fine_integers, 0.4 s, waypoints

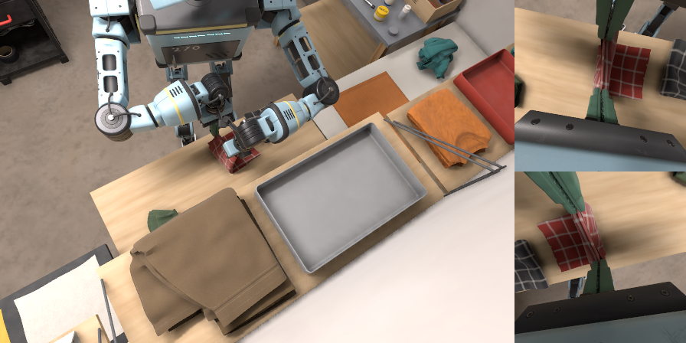R 357 3 889, 22 -4 -97, 34 -93 12, 2. L 449 51 892, -17 -20 -96, -35 93 -13, 2. Base. Camera 917 -76 1988, -33 17 -93, 21 97 10
35715,273,88898,29908,5480,3196,217,44855,5078,89210,4962,-28818,2541,244,0,0,0

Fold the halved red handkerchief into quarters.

33508,5233,86718,29080,5451,3296,280,42733,10461,87003,4964,-28850,3530,233,-1,7,1
